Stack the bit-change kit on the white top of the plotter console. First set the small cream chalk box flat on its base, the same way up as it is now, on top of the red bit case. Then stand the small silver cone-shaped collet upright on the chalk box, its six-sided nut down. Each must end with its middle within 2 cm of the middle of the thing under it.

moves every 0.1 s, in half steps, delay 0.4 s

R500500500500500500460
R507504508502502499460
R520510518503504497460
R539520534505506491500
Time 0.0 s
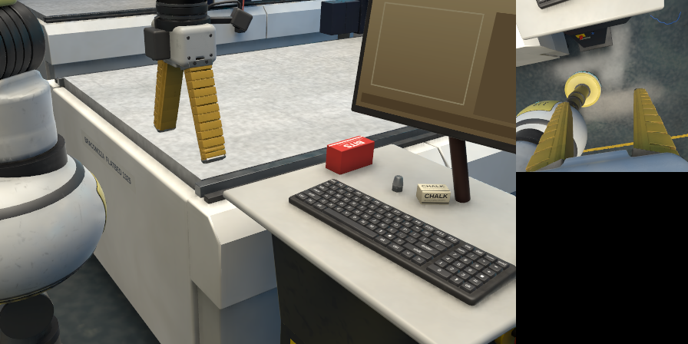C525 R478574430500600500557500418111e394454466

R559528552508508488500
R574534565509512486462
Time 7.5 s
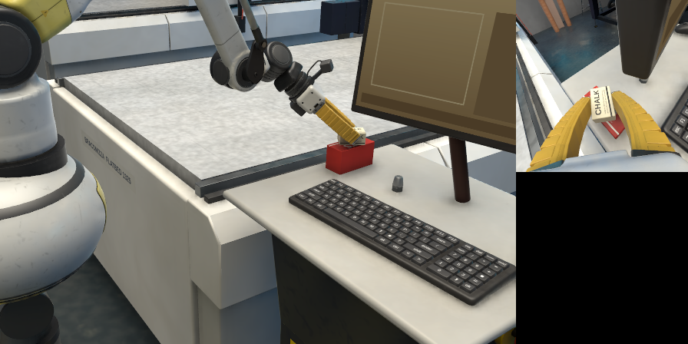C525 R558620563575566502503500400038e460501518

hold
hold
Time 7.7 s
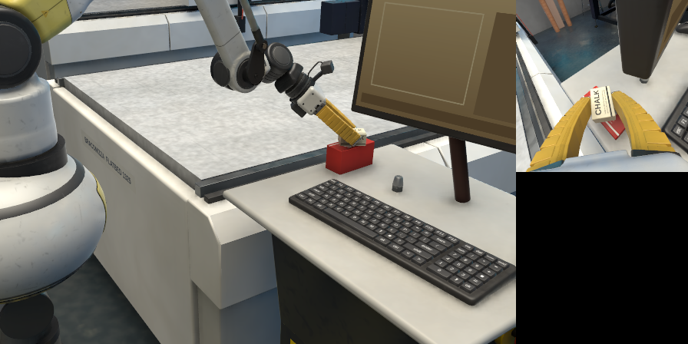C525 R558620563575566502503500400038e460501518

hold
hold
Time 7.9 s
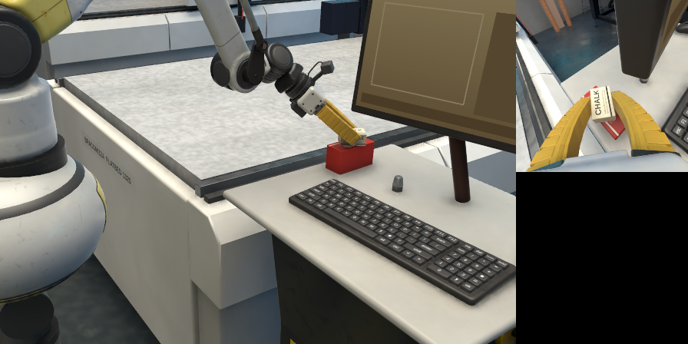C525 R558620563575566502503500400038e460501518

hold
R491492499
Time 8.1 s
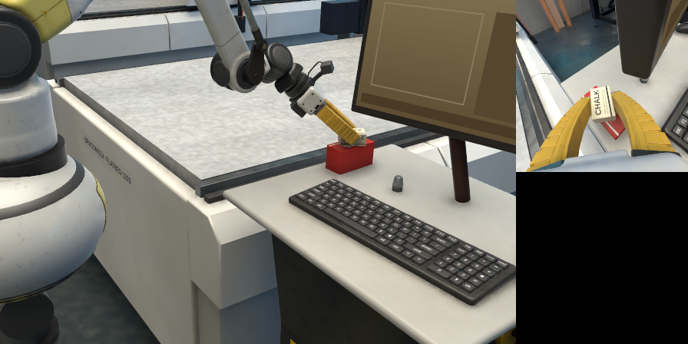C525 R558620563575566502503500400045e460501518

R478482498
R462468498
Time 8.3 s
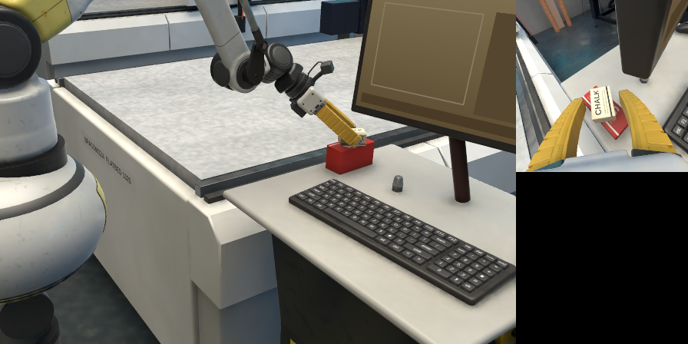C525 R558620563575566502503500400067e460501518

R451456496
R458458476501496502500
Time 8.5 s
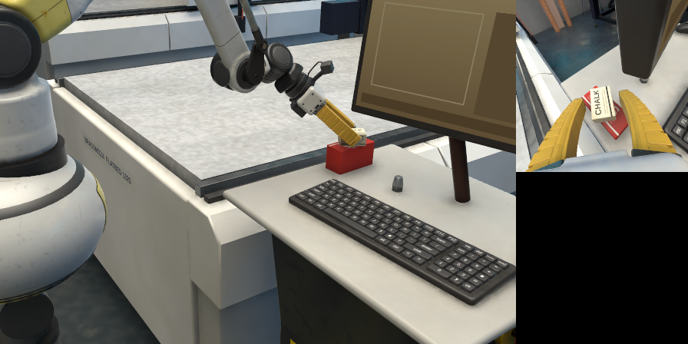C525 R558620563575566502503500400067e460501518

R478472440499488503500
R505490410500480504500
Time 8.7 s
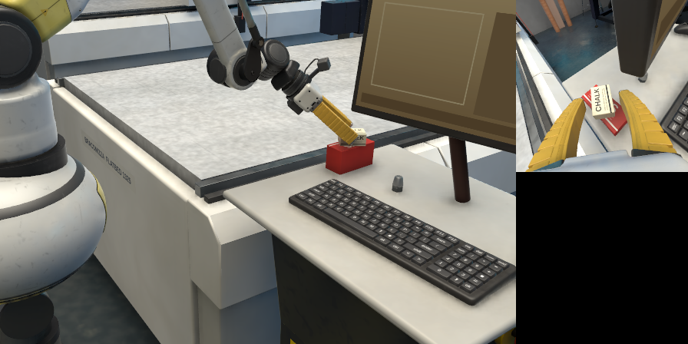C525 R555617563575566502503500400067e459499517

R525504400500478506500
R545522407499480507500
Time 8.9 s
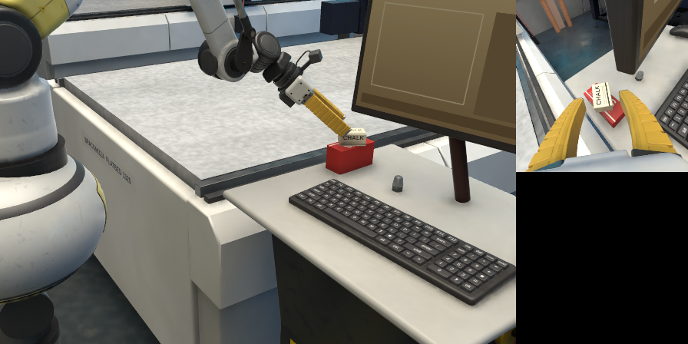C525 R550613562575566503503500400067e456494517

R562540419498482505500
R575552435499484503500
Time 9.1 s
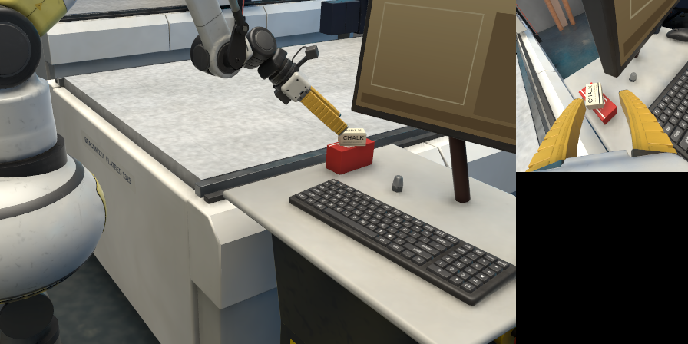C525 R548610555574567506509500400067e454489512

R580554447499488503500
R567546458499490503500
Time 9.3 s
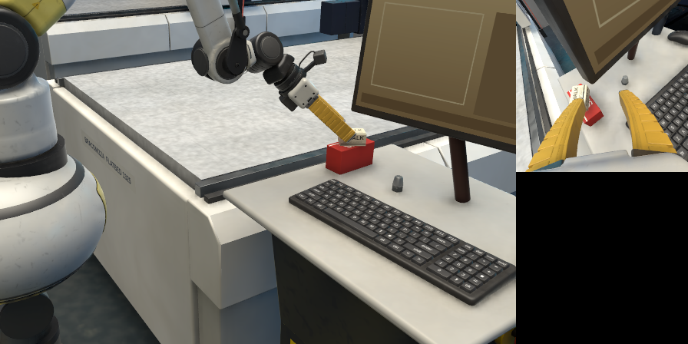C525 R551611544572568512516500401067e457486506

R548534470499494503500
R526520483499496503500
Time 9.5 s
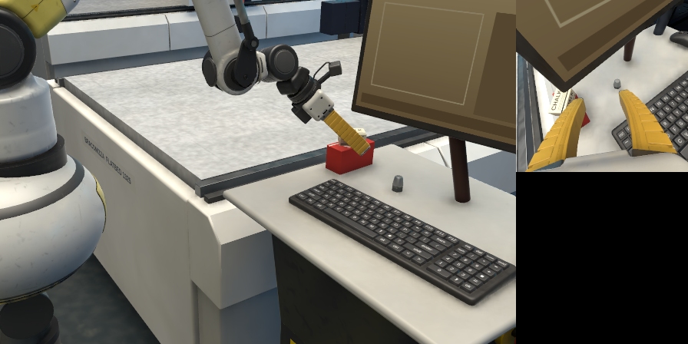C525 R557616536570569517523500403067e463488500

R510508494
hold
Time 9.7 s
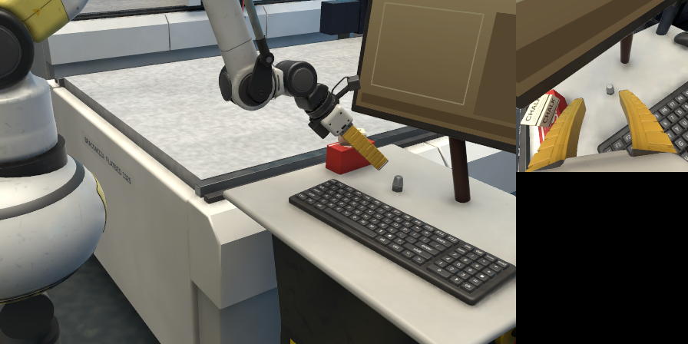C525 R566621531569570519527500404067e469494496

hold
hold
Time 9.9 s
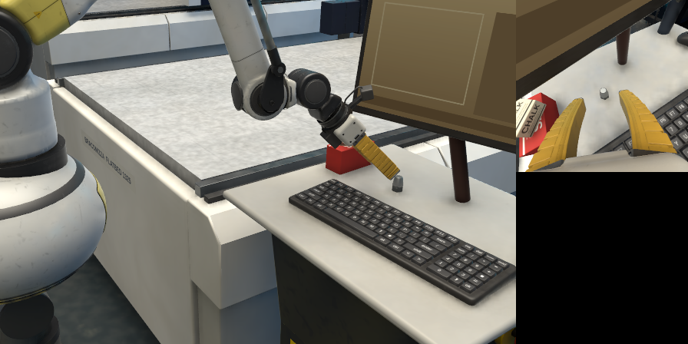C525 R570625528568571521529500404067e474498493

hold
R508508503
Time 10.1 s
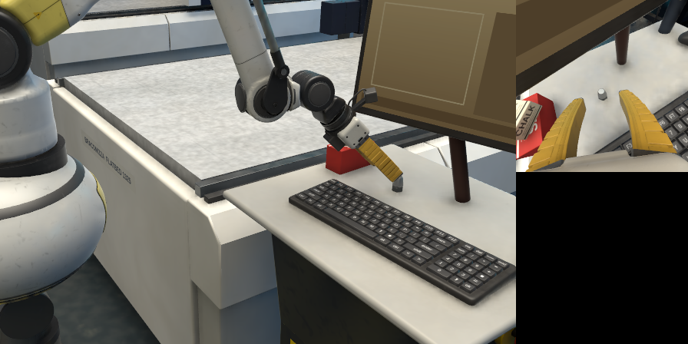C525 R571625528567571521530500404067e474498493

R517518506
R527530509
R532534509
R530532510
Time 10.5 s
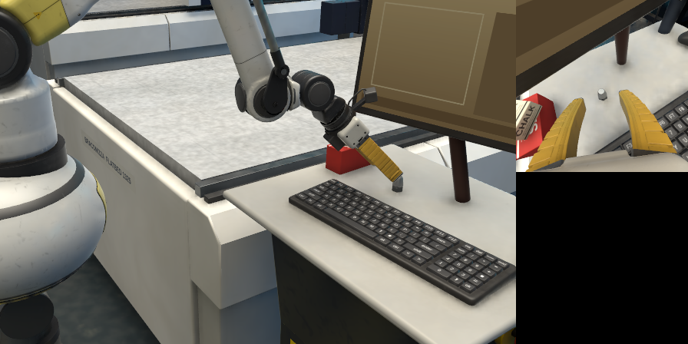C525 R571625528567571521529500404067e474498493

R525528509
R520522507
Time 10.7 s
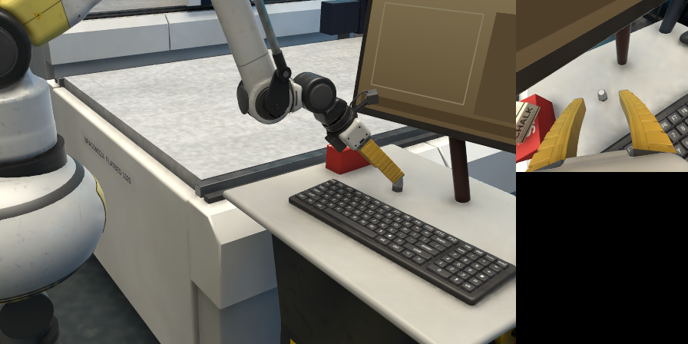C525 R572627528567571521529500404067e475500493

R517516504
R510510503
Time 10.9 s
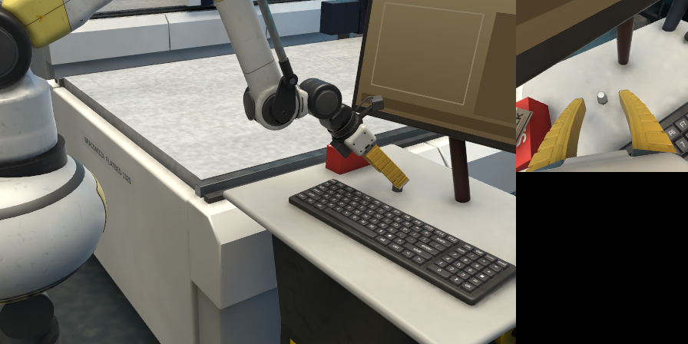C525 R575630529567571521529500404067e477504494

hold
hold
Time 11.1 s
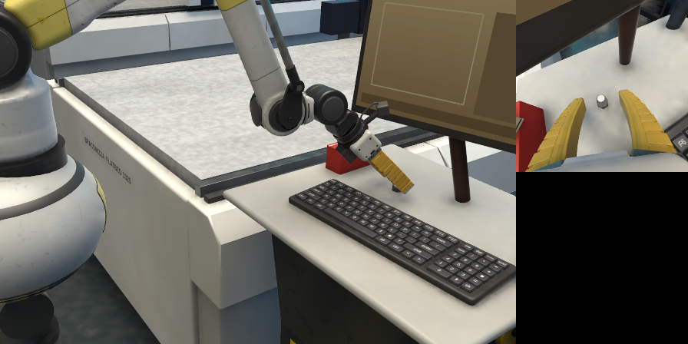C525 R578633530567571521529500404067e479508495

R500500500
R500500500500500500460
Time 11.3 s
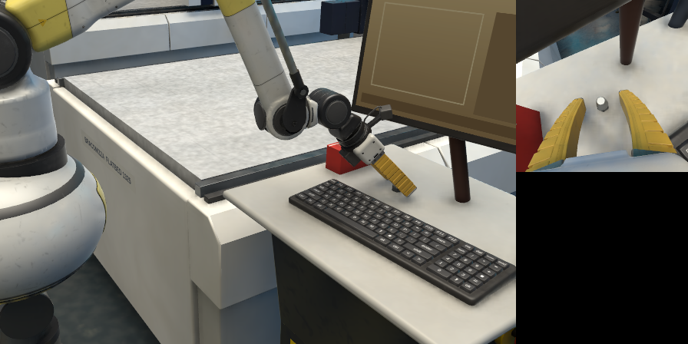C525 R580635531567571521529500404067e480510495

R500500500500500500460
R500500500500500500460
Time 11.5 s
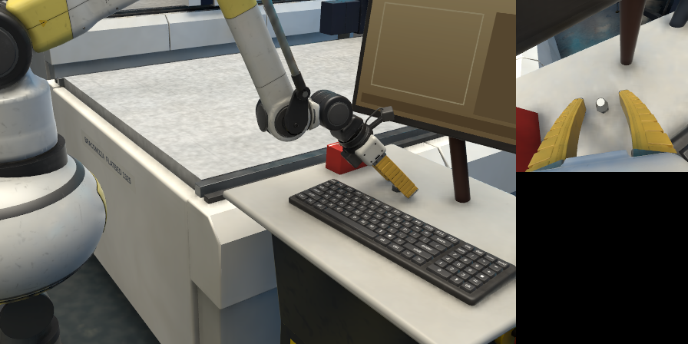C525 R580636531567571521529500404067e480511495

hold
R500500500500500500460
R500500500500500500472
hold
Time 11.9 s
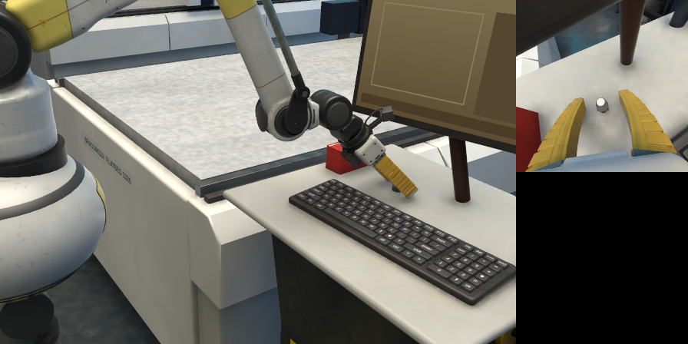C525 R580636531567571521529500404064e480511495

hold
R500500500
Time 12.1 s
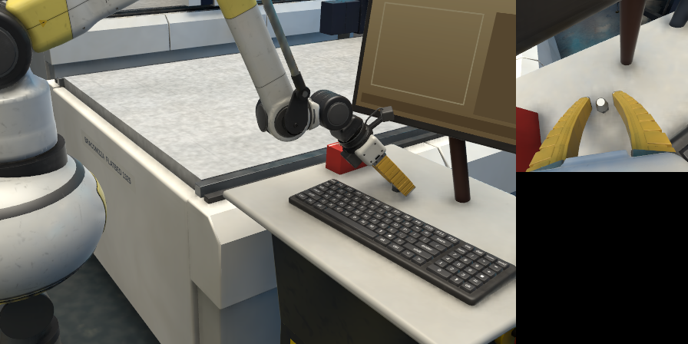C525 R581636531567571521529500404030e480511495

R492488497
R479472496500502500493
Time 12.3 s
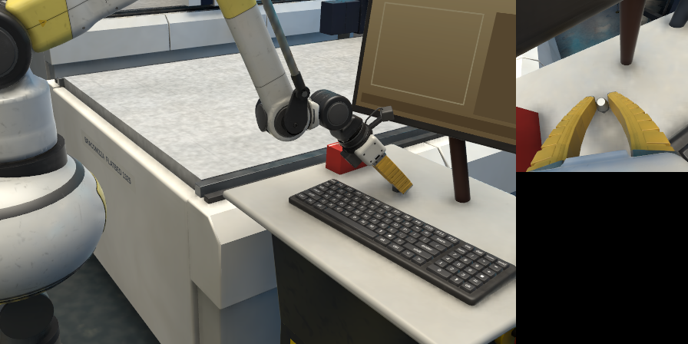C525 R580635531567571521529500404023e480511495

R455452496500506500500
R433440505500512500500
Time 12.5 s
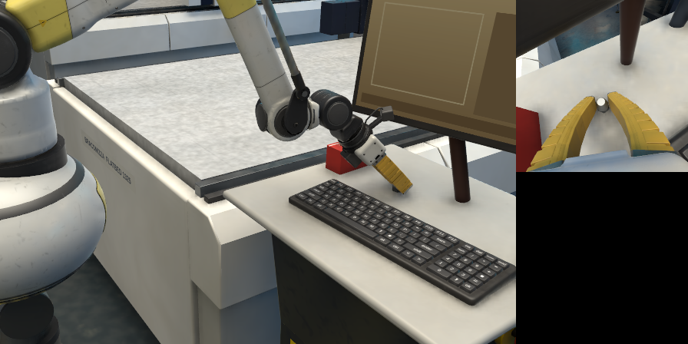C525 R580635531567571521529500404023e480511495

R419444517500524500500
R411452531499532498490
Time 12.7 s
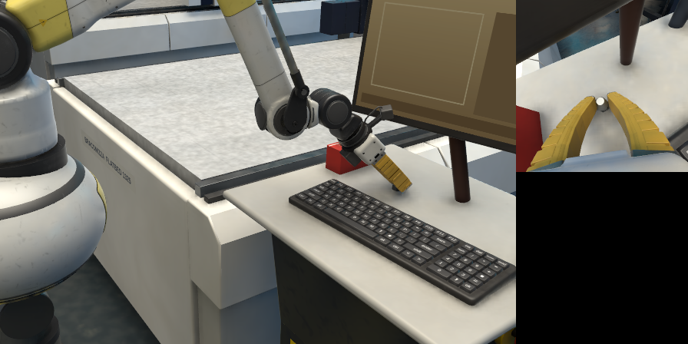C525 R579634530567571521529500404022e480510495

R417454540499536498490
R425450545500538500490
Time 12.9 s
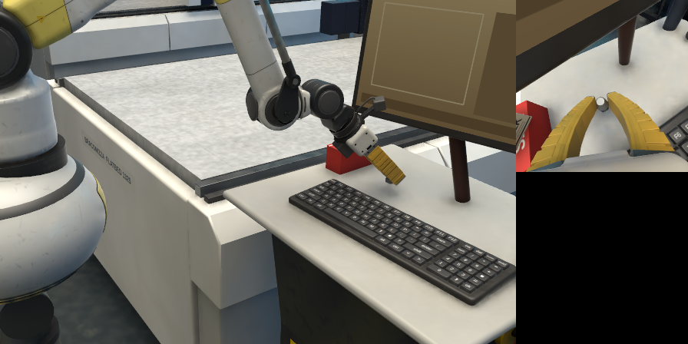C525 R572627531568571518526500403023e475501496

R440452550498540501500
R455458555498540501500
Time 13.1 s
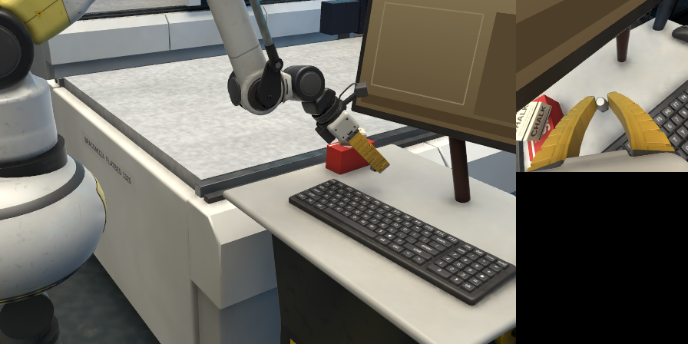C525 R565623533569571513518500402023e471497498

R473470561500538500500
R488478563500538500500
